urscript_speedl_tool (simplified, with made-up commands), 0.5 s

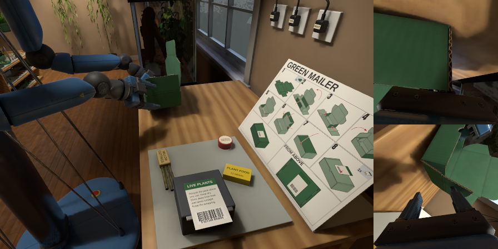R -133 341 690, 58 50 64, -18 -69 70, 70. L -143 447 969, 71 70 3, -25 21 95, 14. Base. Camera 1239, -2 56 83, 100 3 0

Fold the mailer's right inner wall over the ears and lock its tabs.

right: speedl(in_tool([0.048, 0.062, 0.080, 0.23, 0.00, -0.24]), a=5)
right: rq_move(112)
left: speedl(in_tool([0.000, 0.000, 0.000, 0.00, 0.00, 0.00]), a=5)
left: rq_move(236)
set_base([0.000, 0.000, 0.000])
